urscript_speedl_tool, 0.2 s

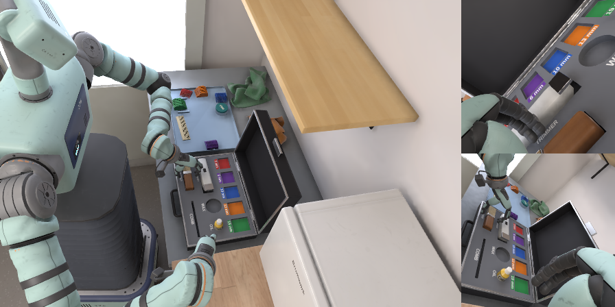R 30 819 301, 3 99 10, 32 -11 94, 50, tips 13 8 105, 18 70 106, 3 71 105. L -29 1007 663, 2 100 2, -97 3 -23, 49, tips 13 -6 105, 18 -68 105, 4 -68 105. Base. Camera 1061, 9 79 60, 99 -12 0

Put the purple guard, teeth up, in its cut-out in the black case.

speedl(in_tool([0.000, -0.002, 0.000, 0.00, 0.00, 0.00]), a=5) # right
rq_move(99) # right
set_thumb([0.000, 0.000, 0.000]) # right
set_index([0.000, 0.000, 0.000]) # right
set_middle([0.000, 0.000, 0.000]) # right
speedl(in_tool([-0.090, -0.069, -0.074, 0.00, 0.00, 0.00]), a=5) # left
rq_move(112) # left
set_thumb([0.000, -0.013, 0.000]) # left
set_index([0.000, 0.000, 0.000]) # left
set_middle([0.000, 0.000, 0.000]) # left
set_base([0.000, 0.000, 0.00])
